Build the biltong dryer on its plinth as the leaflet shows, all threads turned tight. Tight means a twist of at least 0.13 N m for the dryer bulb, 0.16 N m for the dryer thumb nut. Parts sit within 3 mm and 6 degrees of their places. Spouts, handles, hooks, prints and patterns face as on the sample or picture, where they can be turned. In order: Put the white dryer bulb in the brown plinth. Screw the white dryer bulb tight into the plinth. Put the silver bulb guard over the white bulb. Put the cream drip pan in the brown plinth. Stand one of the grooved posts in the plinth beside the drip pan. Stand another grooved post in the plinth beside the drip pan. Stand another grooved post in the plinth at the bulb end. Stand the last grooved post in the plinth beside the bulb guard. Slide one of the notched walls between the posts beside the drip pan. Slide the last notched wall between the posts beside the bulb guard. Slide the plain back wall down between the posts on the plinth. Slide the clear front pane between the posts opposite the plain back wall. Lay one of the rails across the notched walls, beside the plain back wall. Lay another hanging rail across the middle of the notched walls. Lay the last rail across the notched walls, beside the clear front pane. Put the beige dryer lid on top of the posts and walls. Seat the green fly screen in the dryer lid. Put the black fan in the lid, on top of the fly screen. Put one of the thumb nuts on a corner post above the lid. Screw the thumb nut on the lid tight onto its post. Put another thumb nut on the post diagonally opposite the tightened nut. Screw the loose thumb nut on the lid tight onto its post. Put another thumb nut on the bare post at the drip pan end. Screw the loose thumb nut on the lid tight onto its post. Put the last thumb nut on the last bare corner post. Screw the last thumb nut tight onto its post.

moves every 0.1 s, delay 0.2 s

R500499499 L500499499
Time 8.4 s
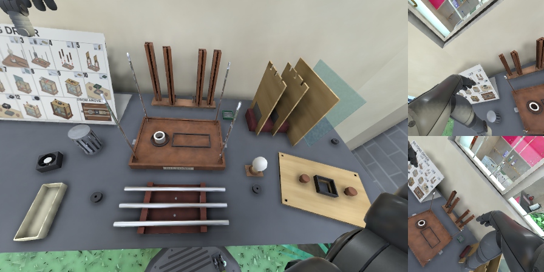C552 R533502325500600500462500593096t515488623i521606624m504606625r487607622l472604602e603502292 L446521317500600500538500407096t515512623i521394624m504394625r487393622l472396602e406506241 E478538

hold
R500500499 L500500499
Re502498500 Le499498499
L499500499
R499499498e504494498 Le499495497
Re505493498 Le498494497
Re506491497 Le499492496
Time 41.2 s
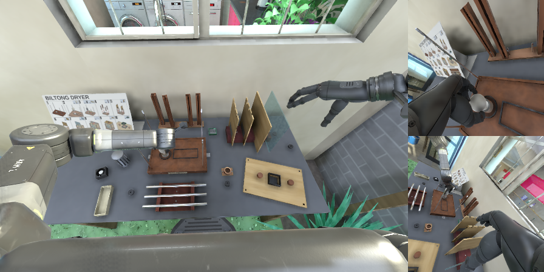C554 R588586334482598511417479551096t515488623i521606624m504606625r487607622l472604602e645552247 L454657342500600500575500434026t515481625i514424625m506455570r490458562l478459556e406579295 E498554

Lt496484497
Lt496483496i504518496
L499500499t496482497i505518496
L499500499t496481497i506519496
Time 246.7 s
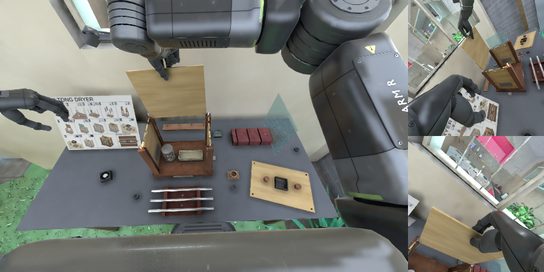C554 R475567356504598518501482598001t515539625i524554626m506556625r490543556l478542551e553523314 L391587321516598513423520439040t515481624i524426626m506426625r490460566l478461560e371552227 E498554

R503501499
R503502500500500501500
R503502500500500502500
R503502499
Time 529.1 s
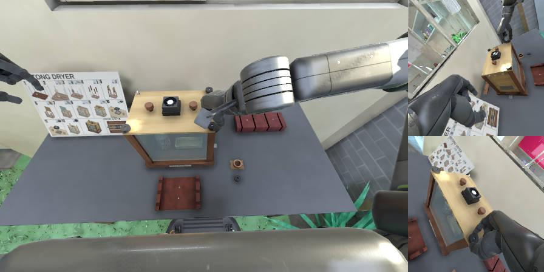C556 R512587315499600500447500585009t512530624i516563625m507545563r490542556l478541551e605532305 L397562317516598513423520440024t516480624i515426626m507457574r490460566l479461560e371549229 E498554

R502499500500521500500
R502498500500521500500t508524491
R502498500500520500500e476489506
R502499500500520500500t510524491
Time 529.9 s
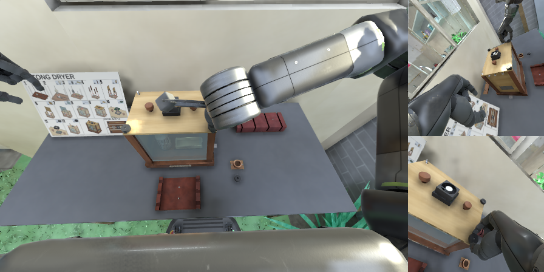C556 R512587315500600501505499600008t511530624i517562625m507545563r490543556l478541551e587526311 L397562317516598513423520440024t516480624i515426626m507457574r490460566l479461560e371549229 E498554

R502499499499507500500e492493500
R502498499500507500500e490488498
R501499499500507500500t513525491i500476490e490488498
R500499499500507500500e490488498
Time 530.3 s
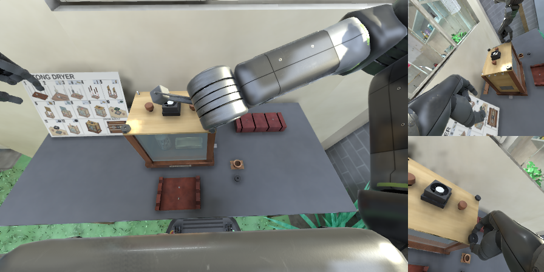C556 R513587315500600500520500598008t512530624i520562626m507545563r490543556l478541551e583525312 L398562317516598512423520440024t516480624i515426626m507457574r490460566l479461560e371549229 E498554

R500498499500507500500t514525491i497475489
R498498500500507501500i491475488e490490498
R497499500500506501500t513525490e491489497
R500499499499506500500t514526490i501477491
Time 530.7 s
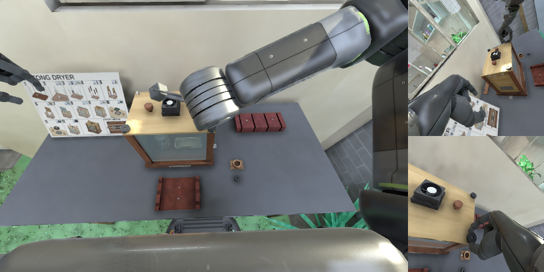C556 R513587315500600501530499595007t514530624i527561626m507545563r490543556l478541551e578521311 L397562317516598513423520440024t516480624i515426626m507457574r490460566l479461560e370549229 E498554

R501498499499507500500
R501499499500506500500
R501499499500498500500i504478492
L501499499
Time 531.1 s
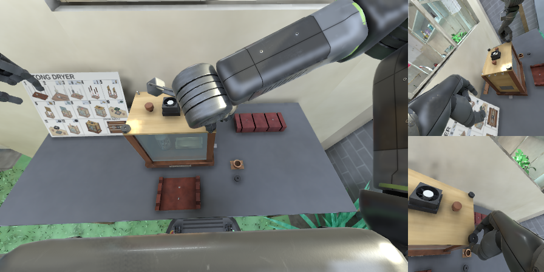C556 R512587315500600500539500592009t513529624i515562626m507545563r490543556l478541551e576518310 L397562317516598512423520440024t516480624i515426626m507457574r490460566l479461560e371549229 E498554

hold
R501499500
hold
Rt510518494i501483494
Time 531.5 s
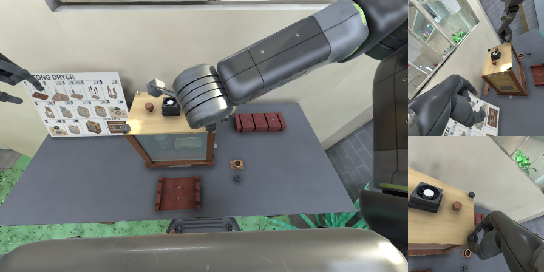C556 R512587315500600500536500593009t514529624i517563626m507545563r490543556l478541551e577518310 L397562317516598513423520440024t516480624i515426626m507457574r490460566l479461560e371549229 E498554

Rt503505499i500495499
Rt500499500i500501500
Rt501499500i501502500
Rt502499500i500502500
Rt502498500i500502500
Rt501495500i499506500m500499502r500499502l500499501
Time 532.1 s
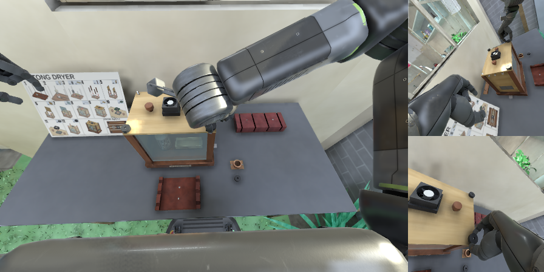C556 R513587315500600500537500593012t513527624i517565626m507545563r490543556l478541551e577518310 L397562317516598512423520440024t516480624i515426626m507457574r490460566l479461560e371549229 E498554

Rt501491500i499509500m500499506r500498503l500499503
Rt500494500i499507499m500498507r500497504l501498506
Rm500499507r500499506
Rm499500506l500500502
Rr500500504l500500502
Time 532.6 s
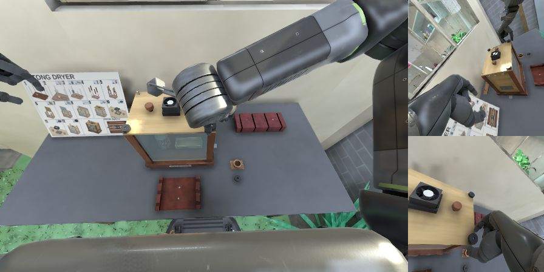C556 R513587315500600500537500593023t515520624i516573626m507543568r490541559l478540554e577518310 L397562317516598513423520440024t516480624i515426626m507457574r490460566l479461560e371549229 E498554

hold
Rr500500502
Rl500500502
Rr500500501
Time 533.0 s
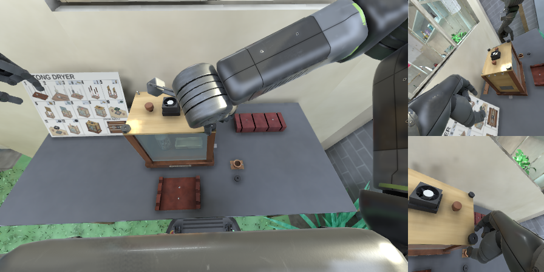C556 R513587315500600500537500593024t515519624i515574625m506543574r490540565l478539558e577518310 L397562317516598513423520440024t516480624i515426626m507457574r490460566l479461560e371549229 E498554

hold
R501498500l501500501
R501492500
R503485500
R508482500501497501500
R515483501501493501500
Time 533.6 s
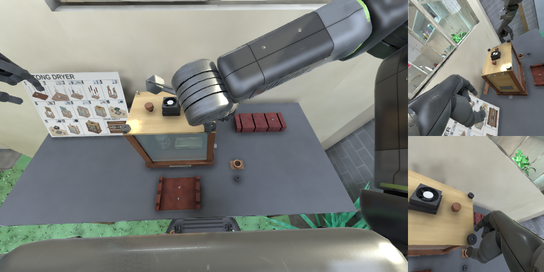C556 R513585315500600500537500593024t514519624i515574625m506543574r490540566l479539560e577517310 L397562317516598513423520440024t516480624i515426626m507457574r490460566l479461560e371549229 E498554

R525488502502488500500
R532493503503484500500
R535494503503483501500
R535494503502483501500e558512472
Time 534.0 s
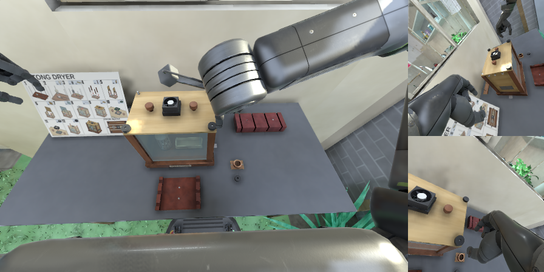C556 R520579316500600502524498597024t514519624i515574625m506543574r490540566l479539560e588515306 L397562317516598513423520440024t516480624i515426626m507457574r490460566l479461560e371549229 E498554

R534494504502483501500e555515466
R534494504503482501500
R535494503503482501500
R536494503503482501500
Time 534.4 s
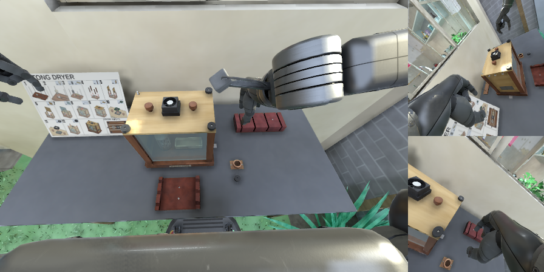C556 R535576318497600506498494600024t514519624i515574625m506543574r490540566l479539560e613521294 L397562317516598513423520440024t516480624i515426626m507457574r490460566l479461560e371549229 E498554

R536494504503482501500
R535494504503483500500
R535494504502483500500
R535495505502482501500
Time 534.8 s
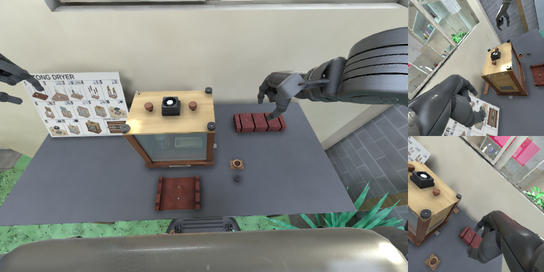C556 R550574320493599509471489595024t514519624i515574625m506543574r490540566l479539560e635534274 L397562317516598513423520440024t516480624i515426626m507457574r490460566l479461560e370549229 E498554

R535494505503482501500
R536494505503482501500
R536495505503482500500
R535495505503482500500
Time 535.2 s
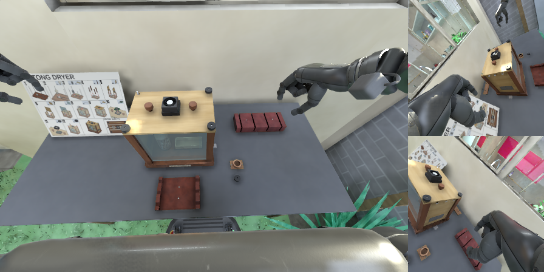C556 R565571323489599510448485584024t514519624i515574625m506543574r490540566l479539560e644545254 L397562317516598513423520440024t516480624i515426626m507457574r490460566l479461560e370549229 E498554

R533494505503482501500
R532494504503483501500
R527496503503486500500
R521497503502489500500
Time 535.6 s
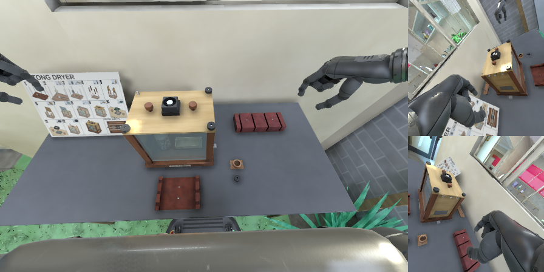C556 R579569325484598511428481566024t514519624i515574625m506543574r490540566l479539560e645550244 L397562317516598513423520440024t516480624i515426626m507457574r490460566l479461560e370549229 E498554

R516497503501492500500
R511498502501494500500
R506499501
hold
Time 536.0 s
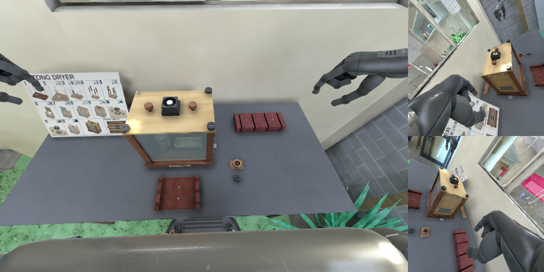C556 R588567326482598512419478554024t514519624i515574625m506543574r490540566l479539560e645551243 L397562317516598513423520440024t516480624i515426626m507457574r490460566l479461560e370549229 E498554

hold
R499500501
hold
hold
R499501502
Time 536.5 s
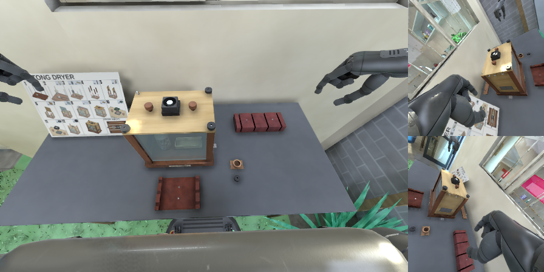C556 R589567326482598512418478553024t514519624i515574625m506543574r490540566l479539560e645551243 L397562317516598513423520440024t516480624i515426626m507457574r490460566l479461560e370549229 E498554

hold
hold
hold
R500498500 L500498500
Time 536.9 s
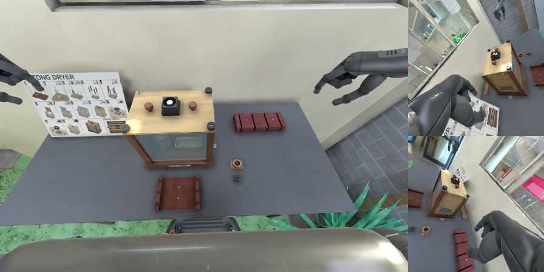C556 R588568326482598512418478553024t514519624i515574625m506543574r490540566l479539560e645551243 L397562317516598513423520440024t516480624i515426626m507457574r490460566l479461560e370549229 E498554

R500491500e500490500 L500491500e500492499
R500482500e500480499 L500482500e500482499
R500477500e500474499 L500477500e500477499
R500478500e500475500 L501478500e500478500
R500481501e500477500 L501481501e500480500
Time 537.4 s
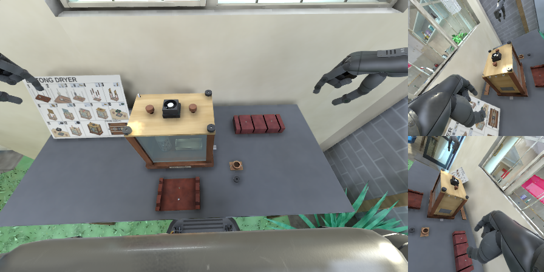C556 R588567328482598512418478553024t514519624i515574625m506543574r490540566l479539560e645550244 L397561318516598513423521440024t516480624i515426626m507457574r490460566l479461560e370549230 E498554

R501487502e500483500 L500487502e500485500
Re500491501 Le500496501
R500500501
hold
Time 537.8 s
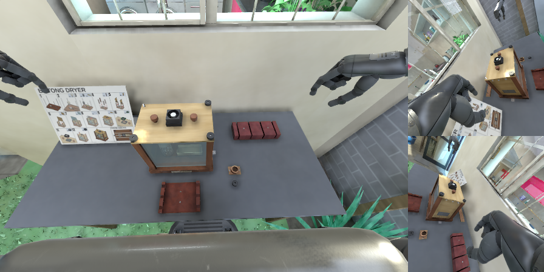C554 R588568331482598512418478553024t514519624i515574625m506543574r490540566l479539560e645550247 L397563321516598513423520440024t516480624i515426626m507457574r490460566l479461560e370550233 E498554

hold
hold
L502500502
L504500503499500501500
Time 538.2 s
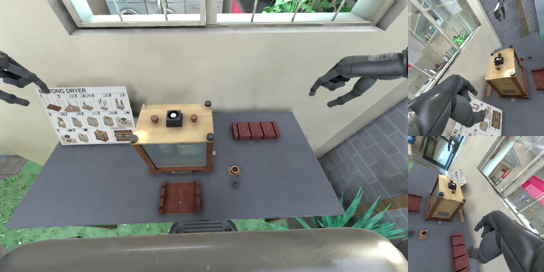C555 R588569331482598512418478553024t514519624i515574625m506543574r490540566l479539560e645550247 L397563321516598513423520440024t516480624i515426626m507457574r490460566l479461560e370550233 E498554

L510499506498500502500
L516499510497500504500
L522499514496500506500
L526499516495500506500
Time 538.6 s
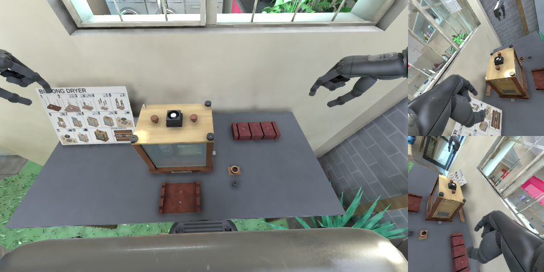C554 R588569331482598512418478553024t514519624i515574625m506543574r490540566l479539560e645550247 L399563323515598511422518440024t516480624i515426626m507457574r490460566l479461560e370552236 E498554

L528499517495500506500
L525499515496500506500
R500499500 L520499512497500505500
L514499508498500504500
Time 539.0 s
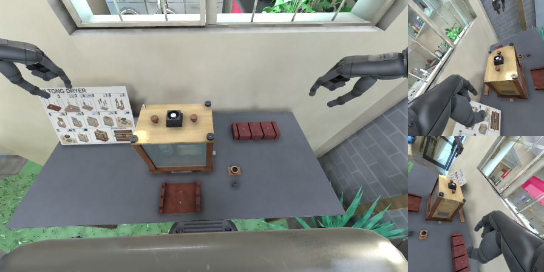C555 R588569331482598512418478553024t514519624i515574625m506543574r490540566l479539560e645550247 L409563329506600504421507439024t515480624i515426626m507457574r490460566l479461560e372556250 E498554

L508499504499500502500
L504500502
hold
hold
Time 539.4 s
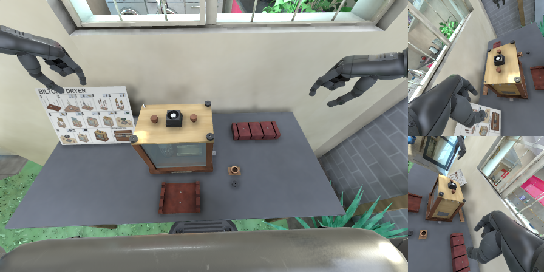C555 R588569330482598512418478553024t514519624i515574625m506543574r490540566l479539560e645550246 L415563333500600500421500439024t515480624i515426626m507457574r490460566l479461560e375557259 E498554

hold
hold
hold
L499499500
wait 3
